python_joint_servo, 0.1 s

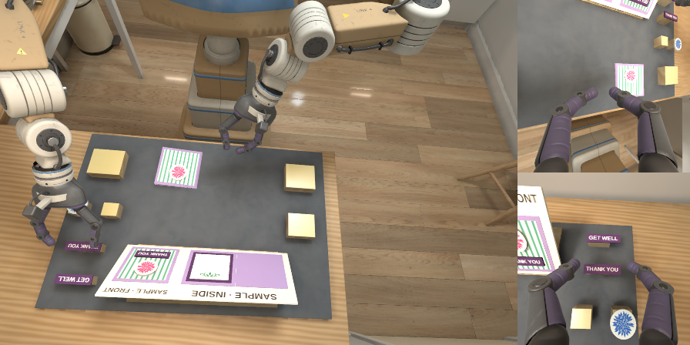R joints 99 13 -127 51 -37 -2 -132, 690 -251 91, 64 0 -77, 0 -100 0, 71, tips 0 -45 146, 0 43 147. L joints 95 27 -92 109 -62 -15 -98, 454 72 125, 37 -39 -85, -2 -91 41, 16, tips 0 16 146, 0 -16 146. Torso joints 461. Base. Camera 779 88 718, -40 7 -91, -4 99 10
right.servo_j([1.721, 0.233, -2.210, 0.896, -0.640, -0.041, -2.302])
right.gripper.move(0.071)
right.move_thumb(0.000, -0.045, 0.146)
right.move_index(0.000, 0.043, 0.147)
left.servo_j([1.665, 0.470, -1.599, 1.898, -1.081, -0.269, -1.710])
left.gripper.move(0.016)
left.move_thumb(0.000, 0.016, 0.146)
left.move_index(0.000, -0.016, 0.146)
torso.move(0.461)
base.move(0.000, 0.000, 0.000)

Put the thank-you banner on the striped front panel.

right.servo_j([1.702, 0.234, -2.214, 0.882, -0.617, -0.045, -2.307])
right.gripper.move(0.072)
right.move_thumb(0.000, -0.044, 0.146)
